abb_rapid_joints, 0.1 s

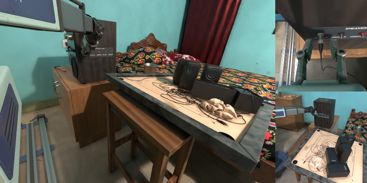R joints 45 87 126 68 41 -55 120, 688 -459 805, 76 0 -64, 0 -100 0, 39. Torso joints 498. Base. Camera -200 -172 930, 69 -59 -41, -63 -78 7
MoveAbsJ [44.7,86.8,125.7,67.8,41.2,-54.6,120.4], vmax, fine, tool0;
g_MoveTo 39.5;
Set_torso [498.4];
Set_base [0.0,0.0,0.0];

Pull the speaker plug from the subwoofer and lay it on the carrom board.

MoveAbsJ [44.9,86.6,125.7,67.8,42.1,-54.6,120.1], vmax, fine, tool0;
g_MoveTo 0.4;
